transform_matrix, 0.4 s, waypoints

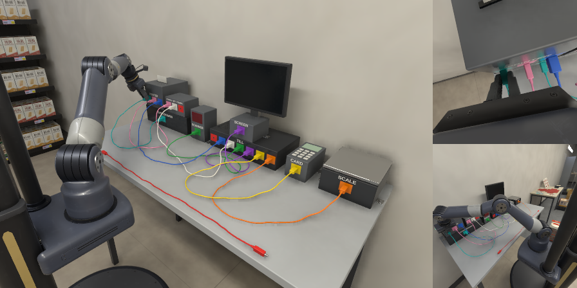R 602 453 146, 48 1 -88, 1 -100 -1, 15. Base. Camera -183 -790 551, 66 61 -44, 68 -74 0
matrix: 0.880 0.014 0.475 0.602 0.008 -1.000 0.014 0.453 0.475 -0.009 -0.880 0.146; gripper: 0.015
base: 0.000 0.000 0.000

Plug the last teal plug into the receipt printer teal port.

matrix: 0.880 0.013 0.475 0.601 0.008 -1.000 0.013 0.452 0.475 -0.008 -0.880 0.147; gripper: 0.030
base: 0.000 0.000 0.001
